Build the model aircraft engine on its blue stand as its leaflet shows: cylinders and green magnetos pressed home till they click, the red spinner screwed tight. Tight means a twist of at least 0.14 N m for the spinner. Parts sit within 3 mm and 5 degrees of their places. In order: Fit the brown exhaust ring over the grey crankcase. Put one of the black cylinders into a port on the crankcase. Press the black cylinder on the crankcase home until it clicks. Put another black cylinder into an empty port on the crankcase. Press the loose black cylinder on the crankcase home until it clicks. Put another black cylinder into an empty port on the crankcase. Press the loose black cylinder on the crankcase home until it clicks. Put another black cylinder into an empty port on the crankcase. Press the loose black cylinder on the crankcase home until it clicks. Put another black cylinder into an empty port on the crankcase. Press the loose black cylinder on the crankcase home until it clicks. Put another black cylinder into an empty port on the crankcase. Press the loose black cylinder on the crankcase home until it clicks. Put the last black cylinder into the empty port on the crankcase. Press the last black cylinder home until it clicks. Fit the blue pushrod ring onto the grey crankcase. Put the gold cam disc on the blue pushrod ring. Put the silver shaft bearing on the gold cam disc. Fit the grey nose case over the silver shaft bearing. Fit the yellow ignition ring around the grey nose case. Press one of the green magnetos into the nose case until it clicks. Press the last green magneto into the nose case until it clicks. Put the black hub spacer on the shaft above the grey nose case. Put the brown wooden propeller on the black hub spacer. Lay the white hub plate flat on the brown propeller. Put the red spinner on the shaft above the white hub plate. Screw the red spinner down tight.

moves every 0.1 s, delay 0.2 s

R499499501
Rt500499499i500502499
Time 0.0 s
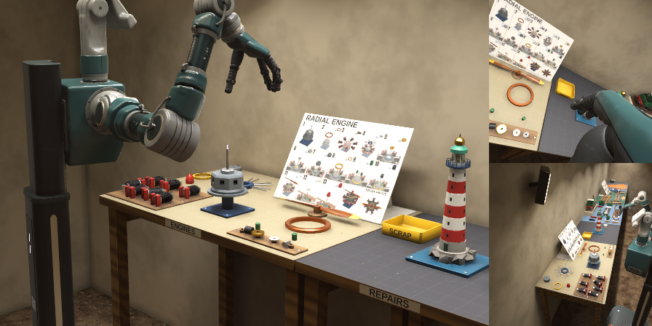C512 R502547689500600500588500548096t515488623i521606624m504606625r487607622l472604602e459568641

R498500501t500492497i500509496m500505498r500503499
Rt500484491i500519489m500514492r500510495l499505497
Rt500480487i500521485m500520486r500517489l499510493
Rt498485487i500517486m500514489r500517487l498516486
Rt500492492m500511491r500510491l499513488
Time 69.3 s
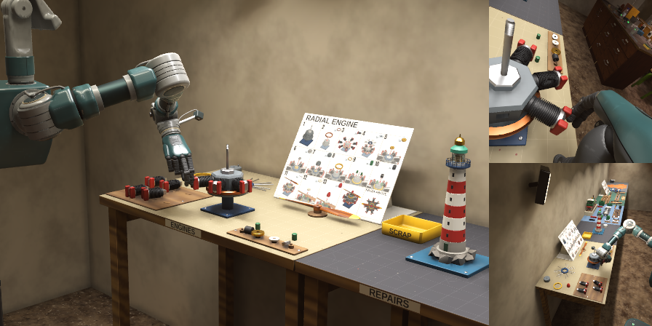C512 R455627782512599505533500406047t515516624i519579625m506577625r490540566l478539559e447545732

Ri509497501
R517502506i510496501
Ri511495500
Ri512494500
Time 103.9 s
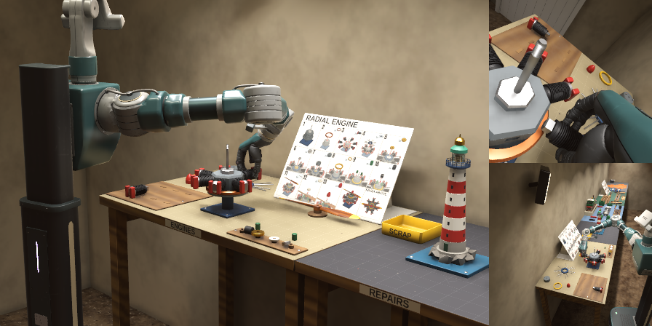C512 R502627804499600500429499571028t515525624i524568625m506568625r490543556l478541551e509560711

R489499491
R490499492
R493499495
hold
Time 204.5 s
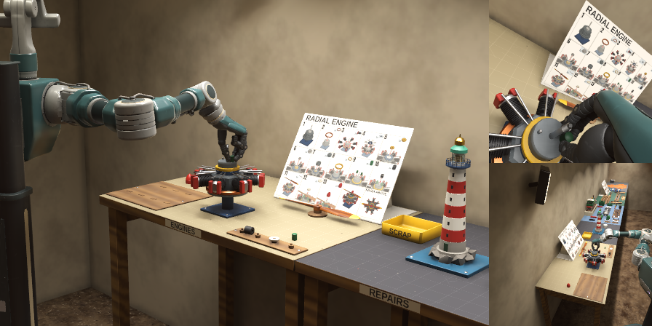C512 R489610783503600504586496550005t515535624i523556625m506555625r490543556l478542551e431567693

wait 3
Rt501510497i499494498
R499499500t501505498i499497499m500498499
Rt500499500i499500500m500501500
R499499501i500501500
R499497501t500499500i500502500m500502500
R499490501t500498500i500502500m500502500
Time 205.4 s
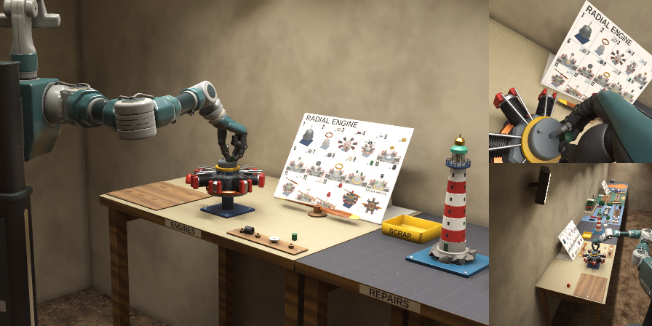C512 R489609783502600504586496550007t515534624i523557625m506556625r490543556l478542551e430567693

R501482499t500497500i500503500m500503500
R506473493500501500500t500492500i500509500m500511500r500499502l500500502
R514471483500504500500t500494500r500498506l501498505e499498500
R522488470499509500500r500498504l500499503e494501496
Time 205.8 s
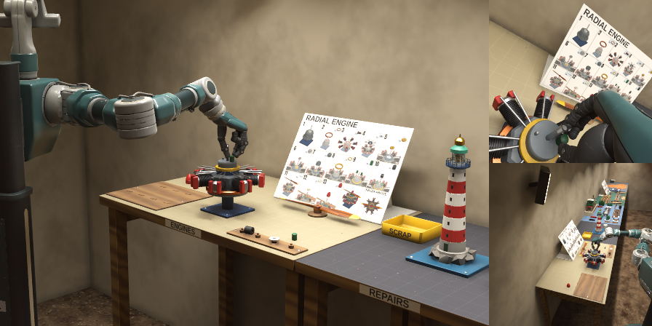C512 R489607783503600504586496550011t515532624i523559625m506558625r490543556l478542551e431566694

R527510459499513501500m500502500r500497504l501498505e489503492
R529523454499516501500r500498504e488502492
R529526454499517500500e491504494
R528527455499517500500l500500502
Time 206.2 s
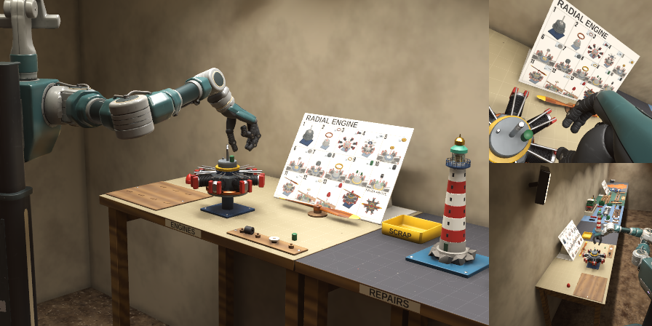C512 R497600773502600503591496542027t515526624i523568625m506568625r490541560l478540555e428566692

R528526456499517500500r500500502
R528527456499517500500e502506501
R529526456499516500500r500501501e505508502
R529526456499516500500e508507504
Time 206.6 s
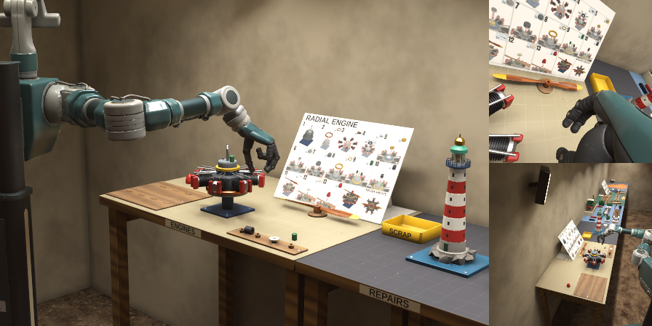C512 R511612751501600502599498515028t514525624i523568625m506568625r490539565l479539559e425567689

R528525456499516500500
R526524459499515500500e513509509
R523521464499514500500e515509510
R517515474499511500500e513506509
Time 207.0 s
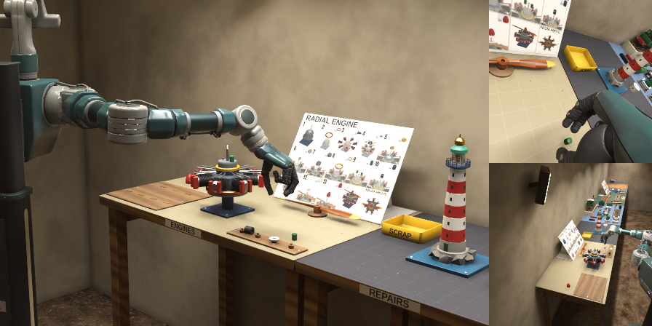C512 R524624731500600501600500492028t514525624i523568625m506568625r490540566l479539560e427570691

R511509483499507500500e509506507
R505504493e507503505
R501501499e504500503
Re502503502
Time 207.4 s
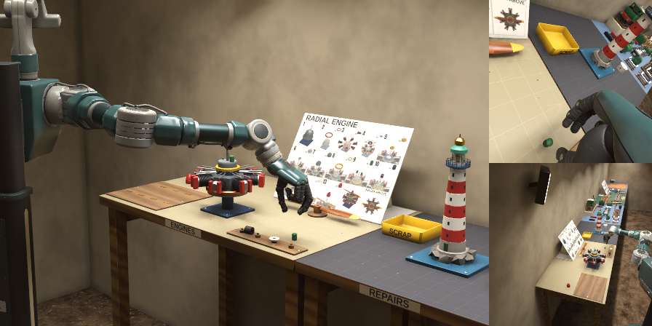C512 R532631719500600500597501476028t514525624i523568626m506568625r490540566l479539560e431573694

hold
hold
hold
hold
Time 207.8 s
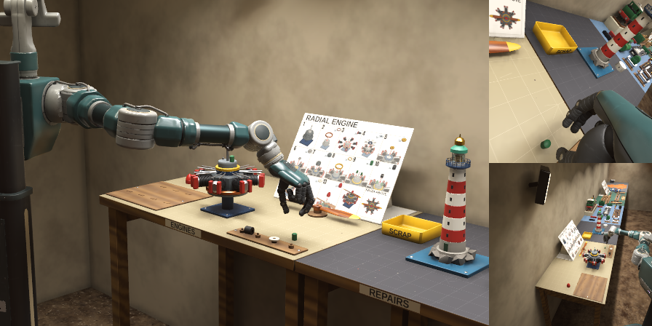C512 R533632718500600500597500475028t514525624i523568626m506568625r490540566l479539560e431573694

hold
R499499502
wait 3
R500509501500501500500
R501520501
R501528501
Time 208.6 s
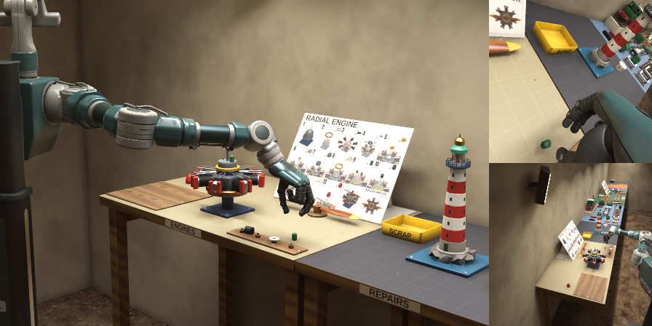C512 R533632718500600500597500475028t514525624i523568626m506568625r490540566l479539560e431573694

R500532502e507512506
R499529501e504515505
R499522501
R499512501
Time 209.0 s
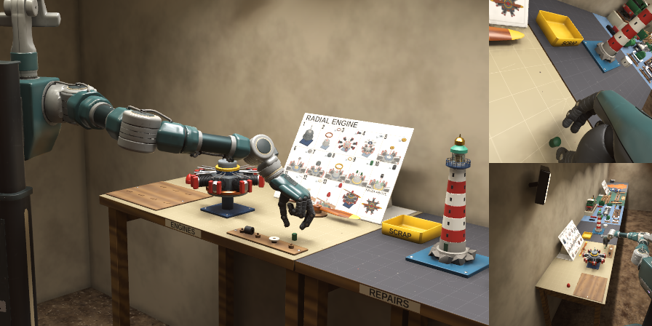C512 R534643718500600500597500474028t514525624i523568625m506568625r490540566l479539560e433576695

R499504501
hold
hold
Rt501505500i500495500m500495500
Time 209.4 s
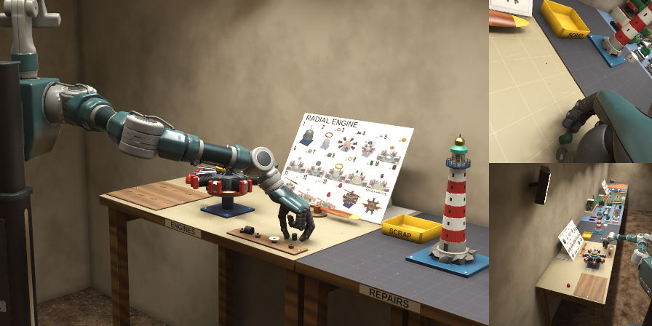C512 R534649718500600500597500474028t514525624i523568625m506568625r490540566l479539560e433579696

hold
Rt500505500i500494500m500495500
Rt500504500i500494500m500495500
Rt500504500i500494500m500495500
Rt500504500i500494500m500495500
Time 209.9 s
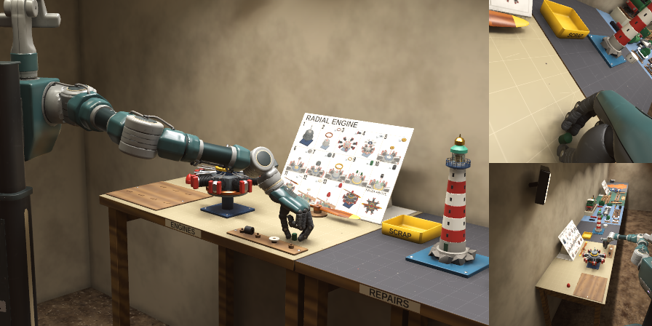C512 R534649718500600500597500474019t515530624i523563626m506564625r490540566l479539560e433579696

Rt500504500i500494500m500495500
Rt500499500i500499500m500495500
Ri500500499m500494500
Rt501504499i500496499m500499499
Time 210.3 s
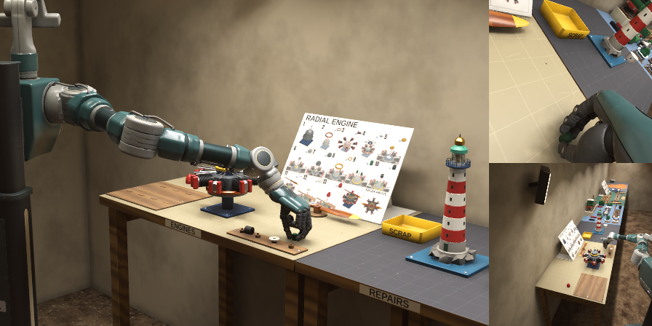C512 R534649718500600500597500474008t515533625i524557626m506557626r490540566l479539560e433579696

Rt501510498i499494499m500500499r500500499l500500499
Rt501513497i499493498m500499498r500500497l501500497
R499496501t501511497m500497498
R499489501m500496498r500500497l501500497
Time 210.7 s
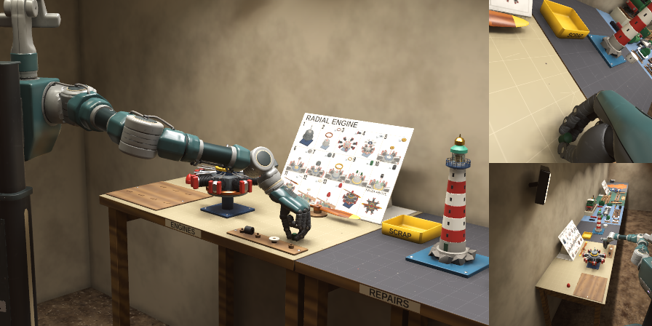C512 R534649718500600500597500474007t515533625i524555626m506555625r490540565l479539559e433579696

R498477501i498493498r500500497
R498465502l500500498e497491497
R496455504500499500500r499500497l500500498e496488496
R494447509500497500500e496484496
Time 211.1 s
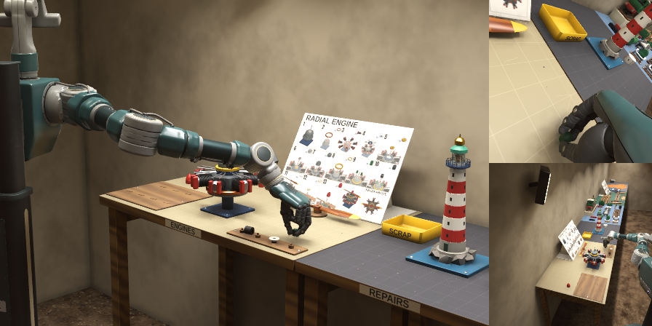C512 R534644718500600500597500474005t514535624i525555626m506555625r491540561l479539556e433577695

R490444516500495500500t502509497r500501498l500501498e496482496
R485446523500494500500t503510497i498492497r500501498
R479452530500492500500t503511497m500495498l500501498
R475458536500490500500t503513497i498491497r500501499e495490497
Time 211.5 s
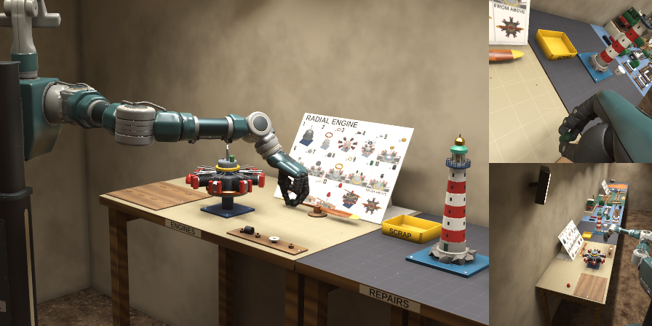C512 R531623721500600500598500478005t514535624i525555626m506555625r490540559l479540553e430570693

R471466541500488501500t503513496r500501499l500501499e495495497
R468475546500487501500r500501499l500501499e498496499
R467481548500486501500m499495498r499501499e500497500
R466485549501486501500e501497501
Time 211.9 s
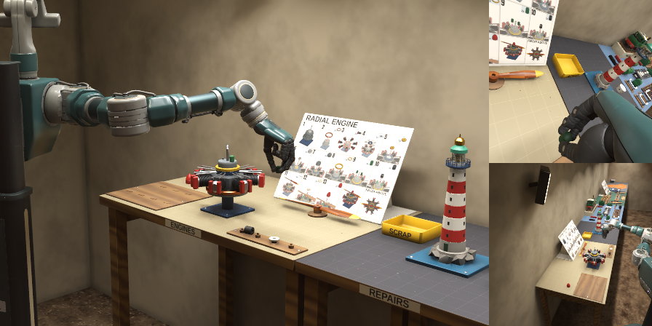C512 R521605736500600500600500492005t515535625i525555626m507555625r490541557l478541552e426564691

R465487549501486500500e504498503
R465488550500486500500e508500505
R466487550500486501500i496490496r500501500e512500507
R465488550500486501500
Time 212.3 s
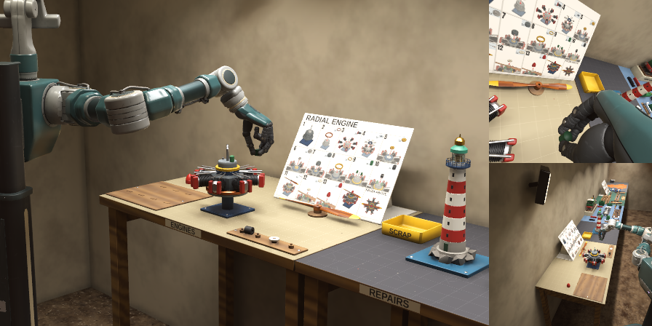C512 R506598756500600500599500513004t515535624i525555627m506554625r490542556l478542551e426563691

R465487550500486501500
R465487549500485501500t503510497i498491496m500498499
R467494547501486500500t503512496i498490496e521502518
R469507544501487500500t503510497e519505516
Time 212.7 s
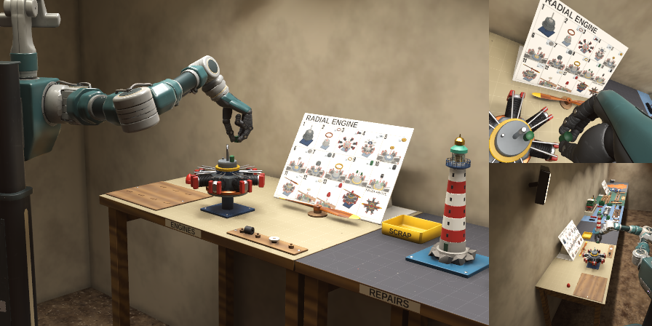C512 R491592777500600499594500533005t515535624i524555626m506554625r490543556l478542551e432561695

R480520530500491500500t503509497i498491497
R495532508500496501500t503509498m500498499
R506533493
R509525488
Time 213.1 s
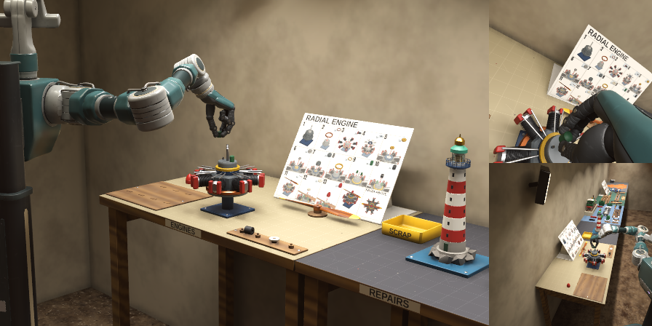C512 R479595794500600499587500550005t515535624i525555626m506554625r490543556l478542551e440562702

R507514492t503511496i497491496
R502506496
hold
Rt502511497
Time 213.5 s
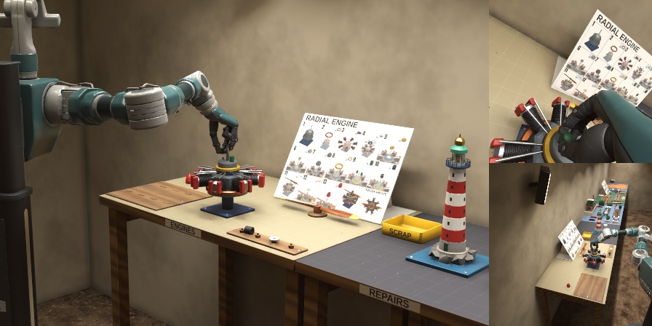C512 R482606791499600500586501550005t515535625i525555626m506554625r490543556l478542551e436561699

R500499501
R500500500501500499500e499504499
R499500500502500499500e497507496
R498501499504500499500e494505495
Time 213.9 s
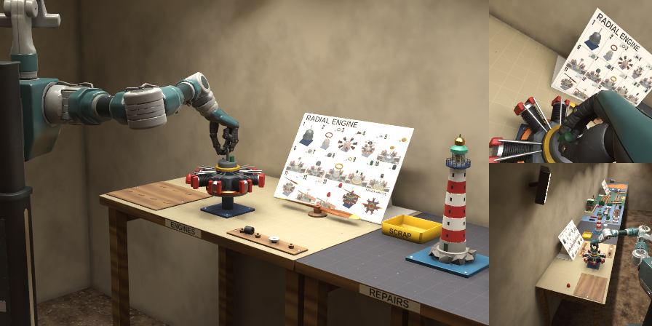C512 R482606791499600500587501550005t515535624i524555626m506554625r490543556l478542551e436561698

R498502499504500499500e493502494
R499502499503500499500e495503496
R499502500
R499503500
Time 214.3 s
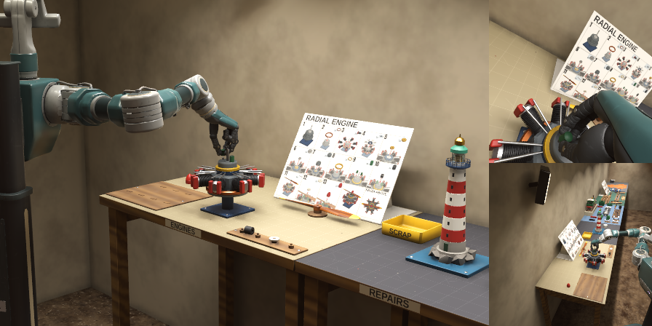C512 R482607790501600505587497550005t515535624i524555626m506554625r490543556l478542551e434563696

R499504500
R499505500
R499505501
R499504501t503511497i497489496
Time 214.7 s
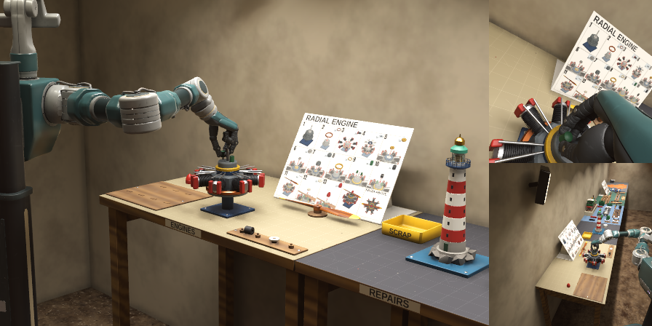C512 R482608790501600506586496550005t515535624i524555626m506554625r490543556l478542551e433564696

R499504500
R499503500
R499499501t503512496
hold
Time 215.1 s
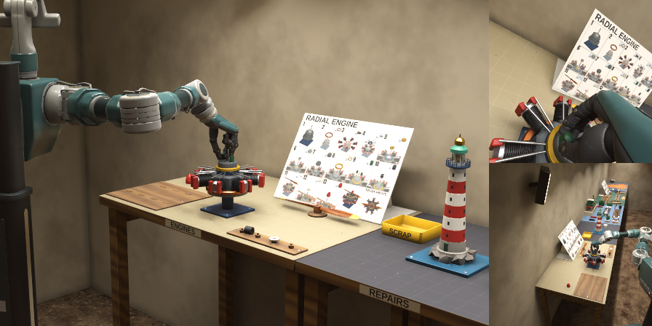C512 R482610790501600506586496550005t515535624i524555626m506554625r490543556l478542551e433564696

hold
hold
hold
hold
R499500500
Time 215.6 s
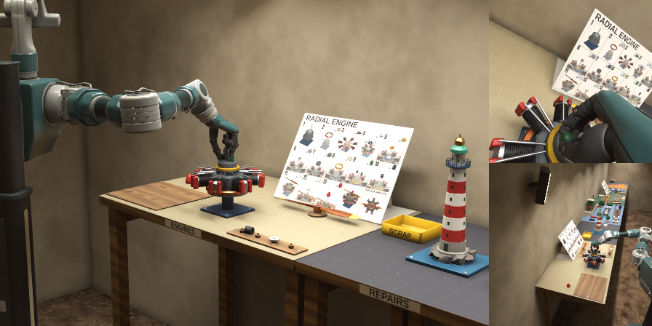C512 R482610790501600506586496550005t515535624i524555626m506554625r490543556l478542551e433564696

Rt502508498i498491497m500499500
hold
R499499500
hold
hold
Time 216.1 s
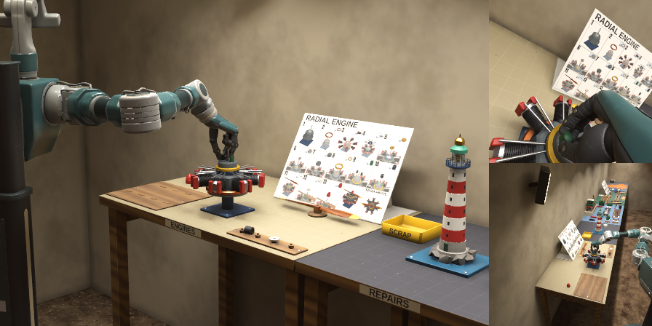C512 R482610790501600506586496550005t515535625i524555626m506554625r490543556l478542551e433564696

R499500500
hold
R499500499t503510497
hold
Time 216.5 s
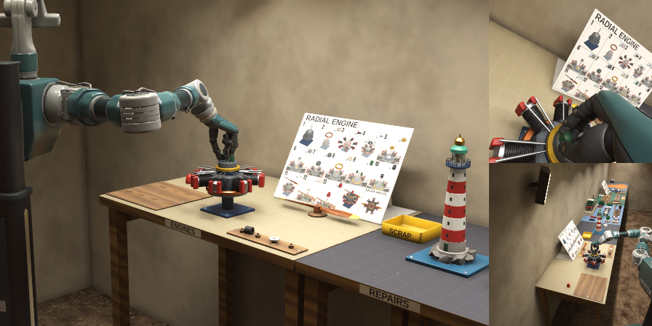C512 R482610790501600506586496550005t515534625i524555626m506554626r490543556l478542551e433564696

R499500499i498490496m500498499
R499500499t503511497
Rt503512497i497489496m500497499
hold
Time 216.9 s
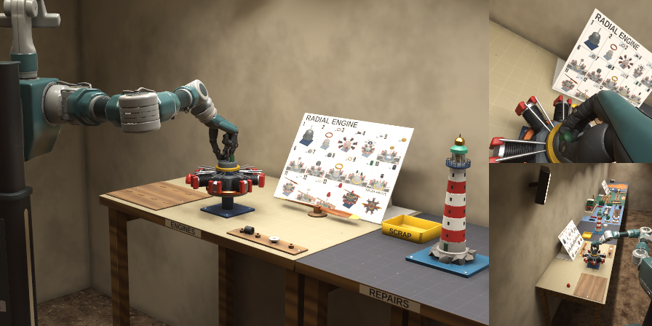C512 R482610790501600506586496550005t515535624i524555626m506555626r490543556l478542551e433564695

Rt502506498i498495498m500499499
Rt500499500i500499500m500500499
R499499499i501500500m500501500
R499498499t500498500i500501499m500502500
R499493500t500498500i500502499m500502500
R500485500t500497500i499503500m500503500
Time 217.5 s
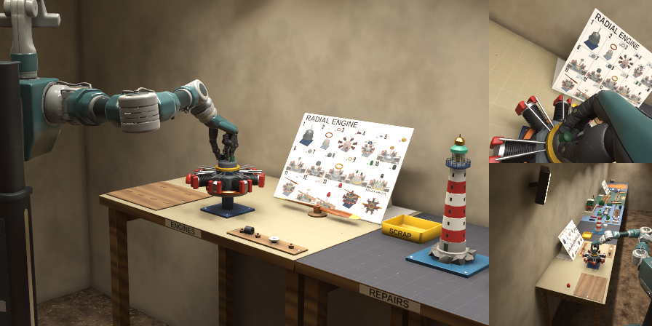C512 R482610790501600506586496550008t515534625i525557627m507556626r490543556l478542551e433564695

R497474503t500493500i499510500m499510500r500498503l500499503
R492463507t501492500i499510500m499512499r500497504e506498504
R491462508t501496499m500509499r500498506l501498506e508499506
R494469506t500499500m500502500e508499507
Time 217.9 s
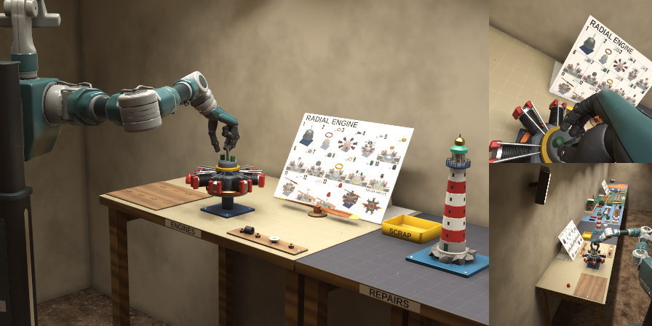C512 R481601790501600506587496550021t514528625i524563626m506564626r490541558l478541553e433562696

R497480504r500500504l500500503
R498491502m500498500l500500502
Rr500500502
Rr500500502
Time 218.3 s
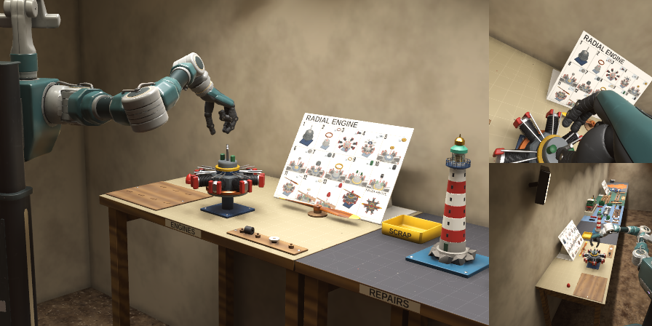C512 R479590792501600506586496550028t515525625i524568626m506569625r490540564l478540558e436562698

Ri500499499l501500501
R499498501
R499494501e500495499
R499488501e500487500
R499481501e500481500
